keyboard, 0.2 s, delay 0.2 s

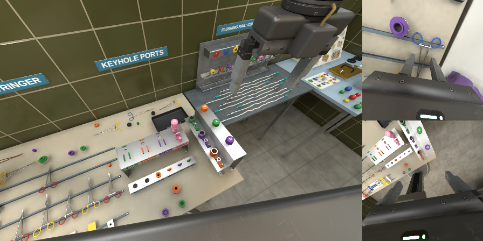R 164 177 229, 0 100 0, 99 0 14, 110. L -846 661 85, 1 100 0, -90 0 -43, 39. Base. Camera 700, 0 79 61, 100 0 0

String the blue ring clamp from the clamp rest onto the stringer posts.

L> d1 f2 s1
